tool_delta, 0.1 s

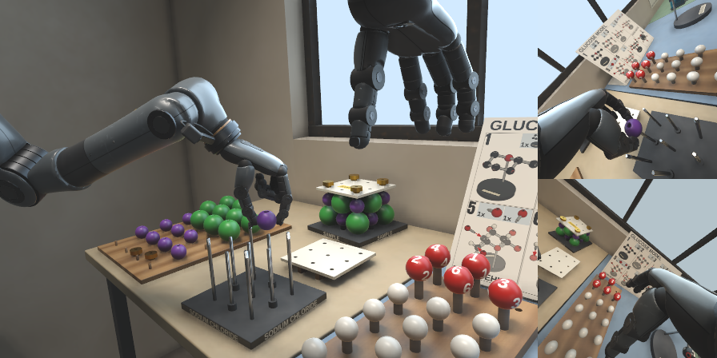R 127 37 380, 0 100 0, 80 0 60, 96, tips 17 -13 122, 29 106 123, 6 107 125, -18 107 121. L -18 191 617, 0 100 0, -100 0 -9, 14, tips 18 -26 123, 25 -67 125, 6 -45 63, -14 -43 57. Base. Camera 329, -2 20 98, 100 8 0

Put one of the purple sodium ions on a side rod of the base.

R500500500 L500500505500500500486t503485496i499516495m500500500r500500500 B500500500
